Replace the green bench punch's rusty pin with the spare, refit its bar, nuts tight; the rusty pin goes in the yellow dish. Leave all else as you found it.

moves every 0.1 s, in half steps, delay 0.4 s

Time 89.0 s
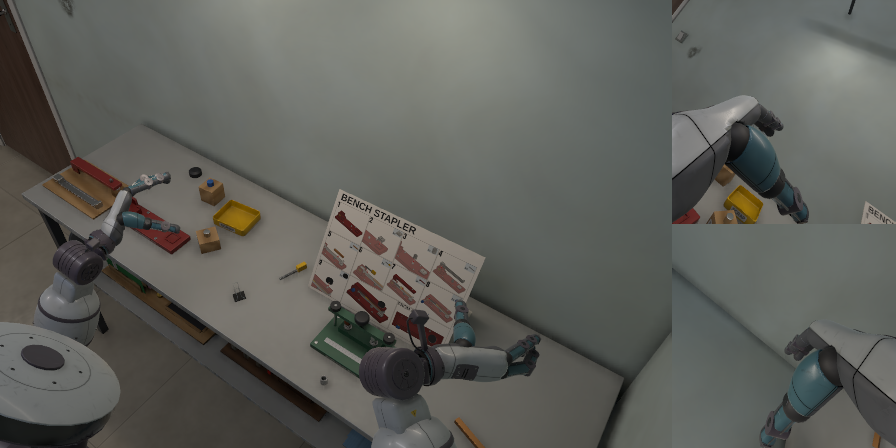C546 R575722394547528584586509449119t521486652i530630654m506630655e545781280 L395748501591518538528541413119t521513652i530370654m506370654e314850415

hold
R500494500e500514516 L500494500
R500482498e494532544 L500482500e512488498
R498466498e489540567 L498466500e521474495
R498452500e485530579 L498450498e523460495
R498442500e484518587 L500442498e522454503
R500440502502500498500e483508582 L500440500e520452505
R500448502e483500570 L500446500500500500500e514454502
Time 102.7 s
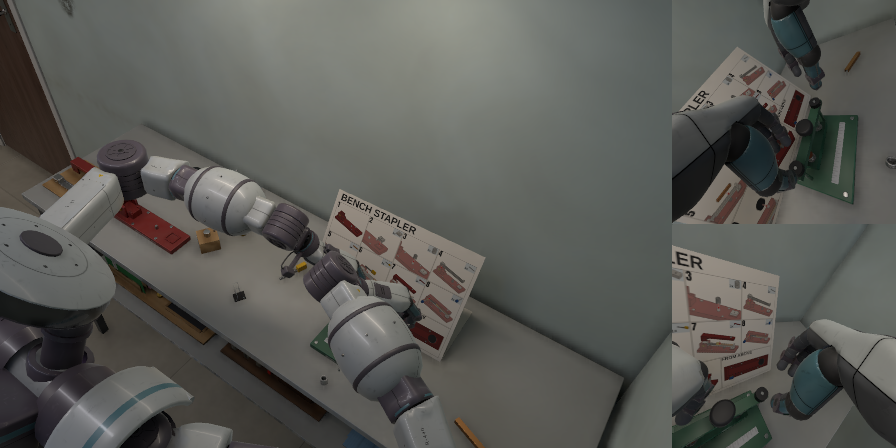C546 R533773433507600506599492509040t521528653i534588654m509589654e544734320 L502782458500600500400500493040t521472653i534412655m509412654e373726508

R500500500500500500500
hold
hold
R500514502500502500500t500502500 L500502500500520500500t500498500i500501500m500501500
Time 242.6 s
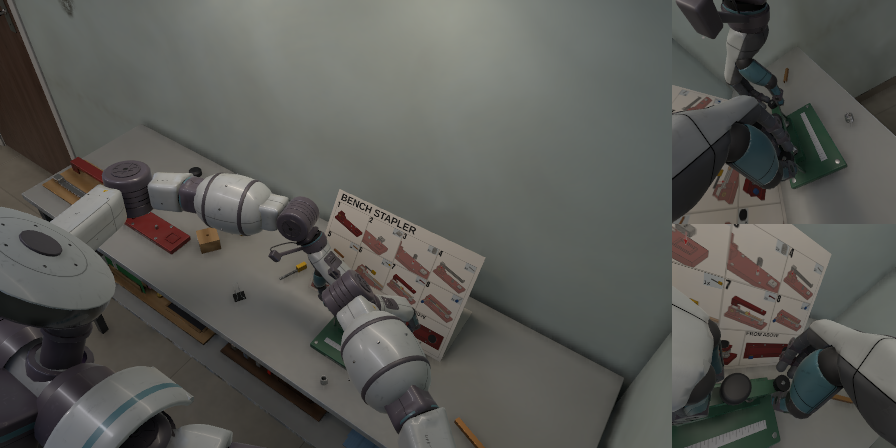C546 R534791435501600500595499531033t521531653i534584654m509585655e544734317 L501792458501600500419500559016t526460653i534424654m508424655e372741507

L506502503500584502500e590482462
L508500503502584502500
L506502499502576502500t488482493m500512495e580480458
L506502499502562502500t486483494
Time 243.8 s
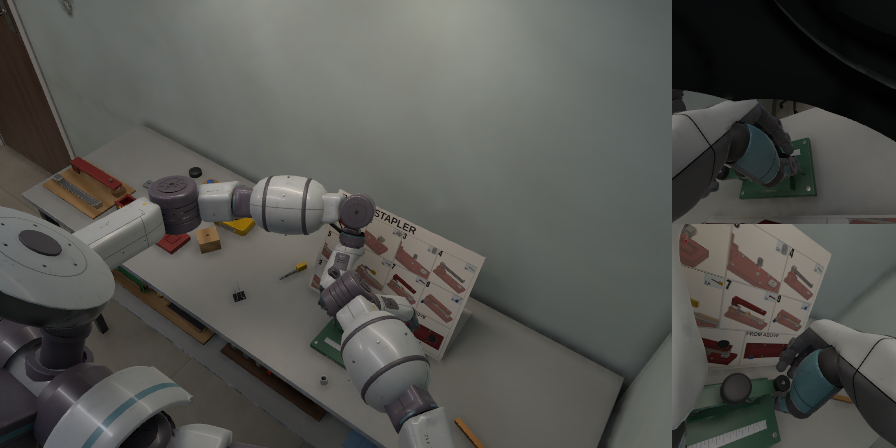C546 R534791435501600500595499531033t521531653i534584654m509585655e544734317 L500792459500600499529501596010t531456652i534429653m509423655e404740492

Ri500502500 Li500499500
Lt498500500m500499499
Lt498501500i500499500m500498500
Lt496506500i500494500m500494500
Lt491512500i500487500m500492500
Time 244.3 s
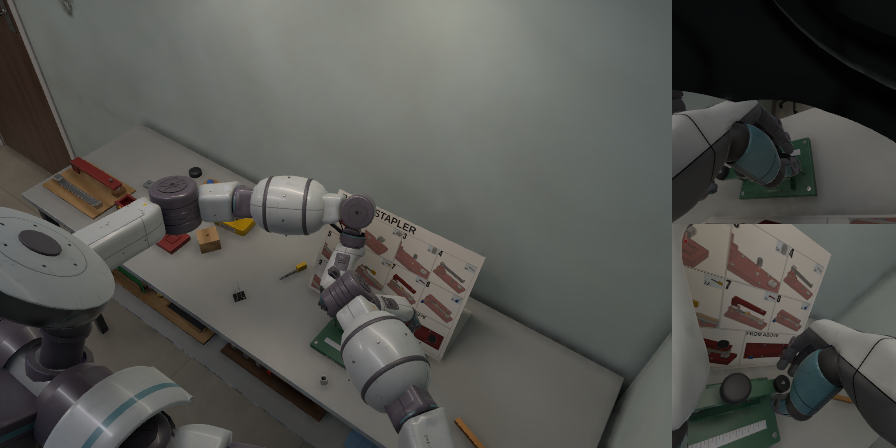C546 R534791435501600500595499531042t521527653i534589654m509589655e544734317 L501792458500600499530501595013t533458652i534428654m509422655e404740492

Lt487517500i500481500m500490500
Lt488516500i499488501
Lt495506501i499495501
Lt500499501m500499500
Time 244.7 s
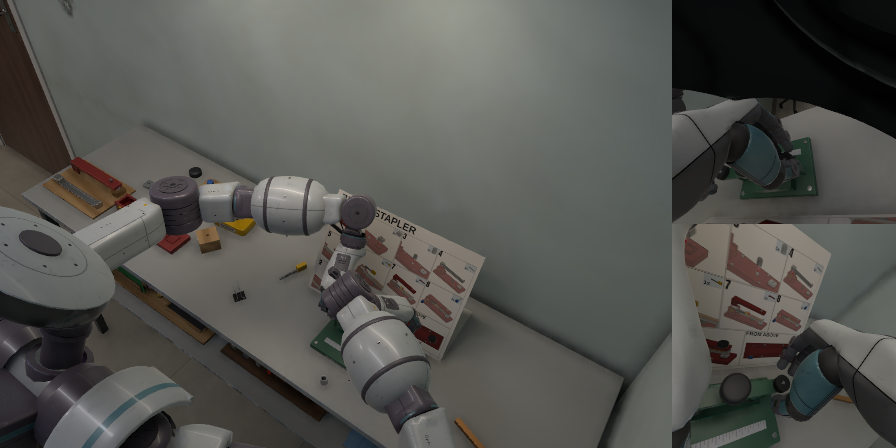C546 R534791435501600500595499531043t521526653i534590654m509590655e544734317 L501792458500600499530501595021t532462652i534423654m509418655e405740491

R500490500 L500488502i500501500
R500472500 L500470500
R505452495502500498500e502476488 L492448503501492496500
R510440487504498497500 L477434509501482492500e449472536
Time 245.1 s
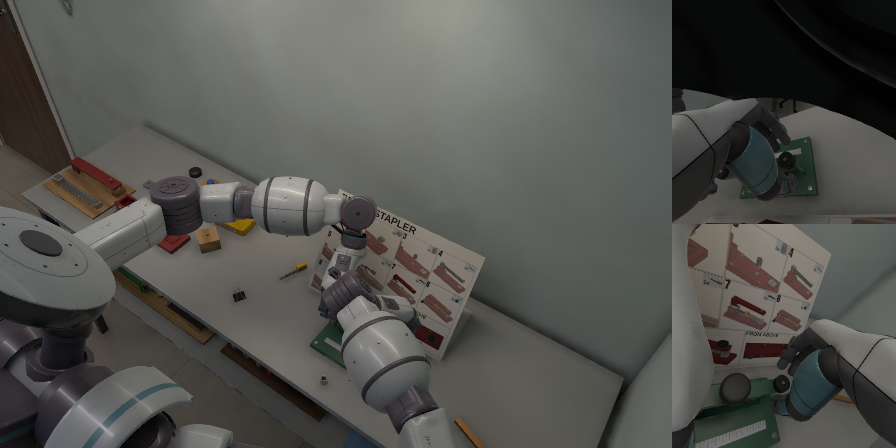C546 R534791435501600500595499531043t521526653i534590654m509590655e544734317 L501792458500600499530501596048t520477653i533409655m509410655e405740491

R525434467508498489500 L453430520502464484500e402502555
R541432447513498480500 L430432529503444474500e356550563
R556438431516498474500 L415442535504432468500e324562565
R558440429518498474500 L412442537505430466500
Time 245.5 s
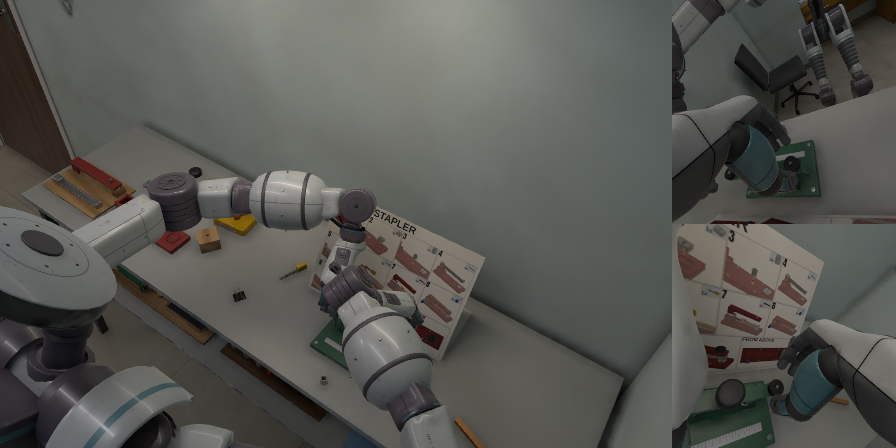C546 R535785434502600501595498531043t521526653i534590654m509590655e544732316 L501785459501600499526500596044t521474653i533410655m509409655e404738492

R549452438515498478500 L426450528502442472500
R538466455510498483500 L447464519501456480500
R524482475506500489500 L470482512500474488500
hold
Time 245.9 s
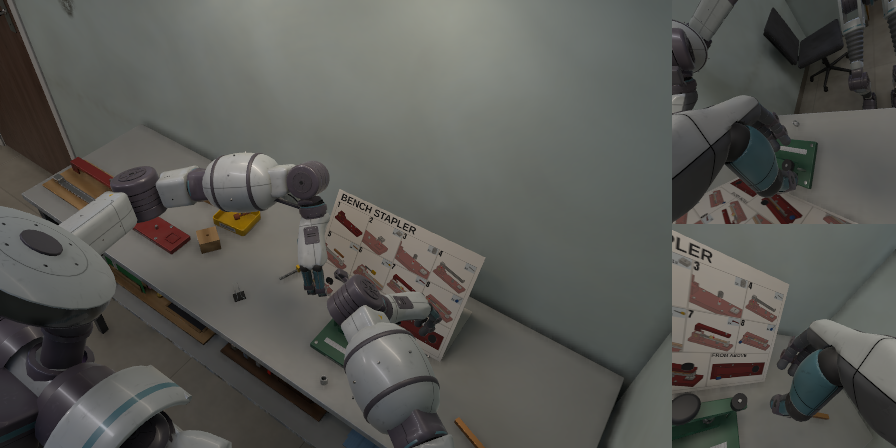C546 R545771424516598510593482532043t521526653i534590654m509590655e541727301 L487772465518598508487495599044t521474653i533410655m509409655e378743504

R504502501
hold
hold
hold
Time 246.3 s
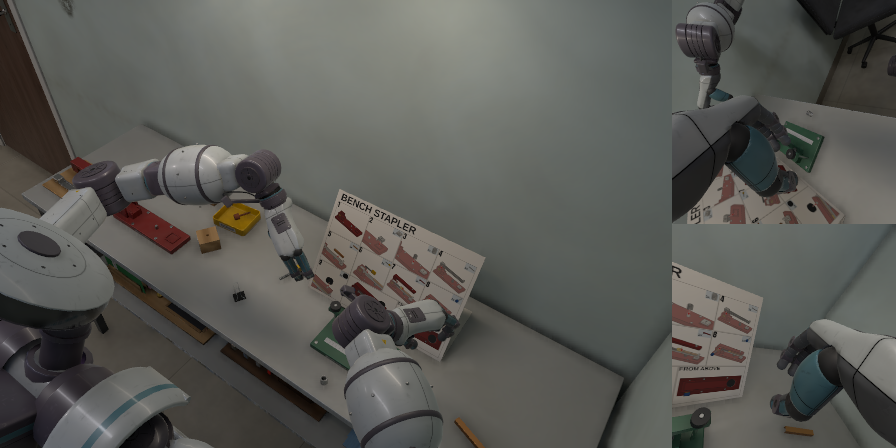C546 R552764416526595517590470531043t521526653i534590654m509590655e536725285 L478765468527595516460497592044t521474653i533410655m509409655e354744510

hold
L500500500
R500500500
hold
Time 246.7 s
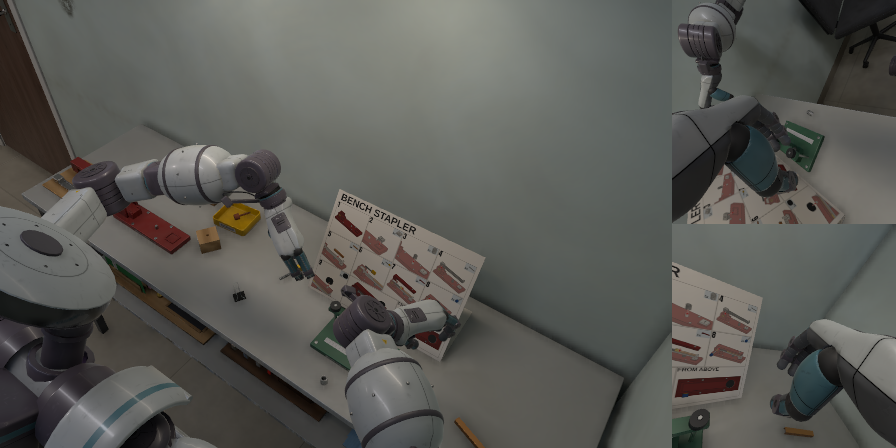C546 R552765416526595517590470530043t521526653i534590654m509590655e536725285 L478765469527595515460497592044t521474653i533410655m509409655e353744510

R498498500
hold
hold
hold
hold
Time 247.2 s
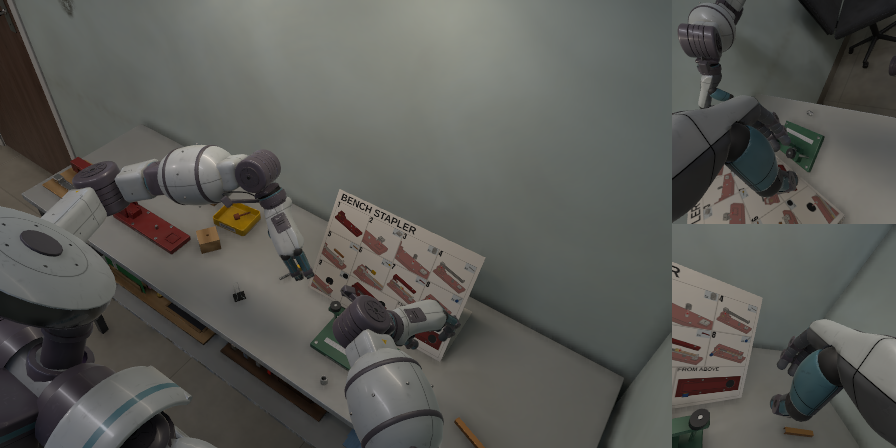C546 R552765416526595517590470530043t521526653i534590654m509590655e536725285 L478765469527595515460497592044t521474653i533410655m509409655e353744510

hold
hold
hold
hold
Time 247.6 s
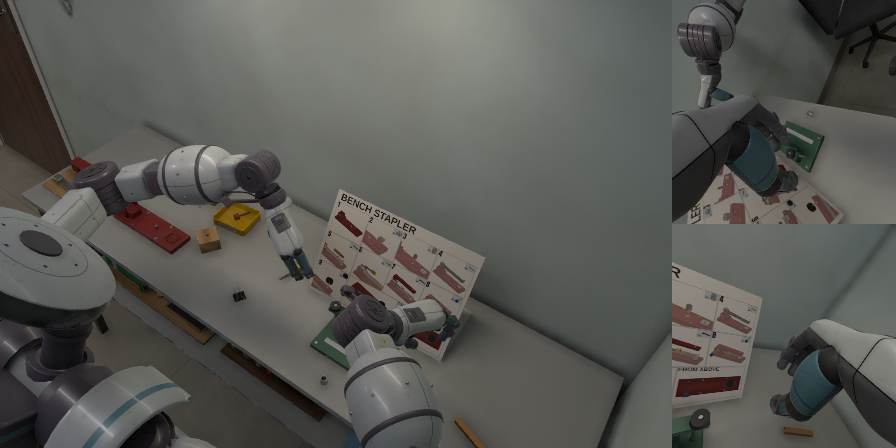C546 R552764416526595517590470530043t521526653i534590654m509590655e536725285 L478765469527595515460497592044t521474653i533410655m509409655e353744510

hold
hold
hold
hold
